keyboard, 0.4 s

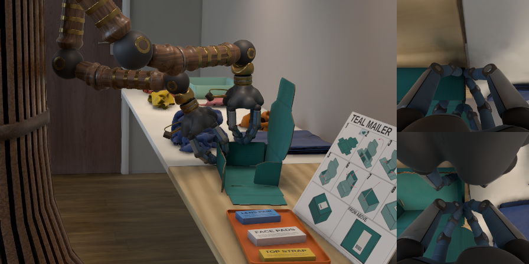R 161 427 1973, 6 100 4, 66 -7 75, 5, tips 0 -11 177, 11 2 177, 0 13 178, -12 -1 177. L 76 492 1967, 49 87 3, -66 35 67, 22, tips 0 16 175, 18 3 174, 0 -26 175, -18 2 175. Base. Camera 1323, 1 20 98, 100 -3 0

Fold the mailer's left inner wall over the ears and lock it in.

R> x5 L> d2 f2 w1 x22 thumb 0 -1 0 index -2 0 0 middle 1 -1 1 ring 0 0 1
